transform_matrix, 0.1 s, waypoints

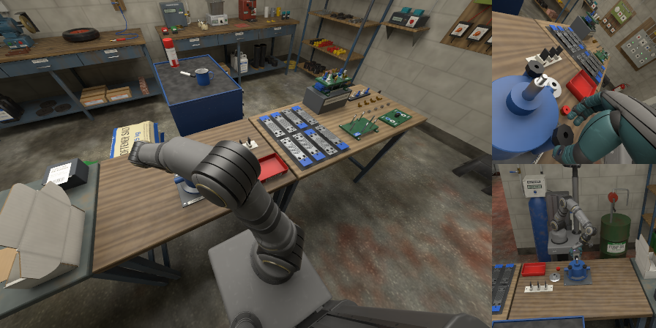R 419 133 140, 1 0 -100, 3 -100 0, 40, tips 13 13 104, 20 65 105, 5 66 105. Base. Camera 8 126 660, 56 -28 -78, -45 -89 0
matrix: 1.000 0.027 0.006 0.419 0.027 -1.000 -0.003 0.133 0.006 0.004 -1.000 0.140; gripper: 0.040; thumb: 0.013 0.013 0.104; index: 0.020 0.065 0.105; middle: 0.005 0.066 0.105
base: 0.000 0.000 0.000

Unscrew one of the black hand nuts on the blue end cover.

matrix: 1.000 0.013 0.001 0.418 0.013 -1.000 -0.001 0.134 0.001 0.001 -1.000 0.129; gripper: 0.031; thumb: 0.013 0.018 0.104; index: 0.020 0.061 0.105; middle: 0.005 0.062 0.105
base: 0.000 -0.001 0.000
